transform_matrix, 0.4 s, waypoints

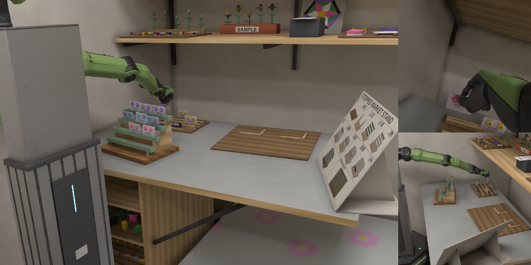R 186 -923 97, 35 -39 -85, -6 -92 39, 0, tips 21 47 121, 21 59 125, 6 34 78, -10 33 67. Base. Camera -1073 681 559, 52 -80 -30, -84 -54 -3
matrix: 0.936 -0.055 0.347 0.186 0.089 -0.918 -0.386 -0.923 0.340 0.393 -0.855 0.097; gripper: 0.000; thumb: 0.021 0.047 0.121; index: 0.021 0.059 0.125; middle: 0.006 0.034 0.078; ring: -0.010 0.033 0.067
base: 0.000 0.000 0.000

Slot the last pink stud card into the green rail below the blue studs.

matrix: 0.901 -0.067 0.428 0.183 0.074 -0.949 -0.305 -0.925 0.426 0.307 -0.851 0.124; thumb: 0.021 0.053 0.119; index: 0.021 0.052 0.123
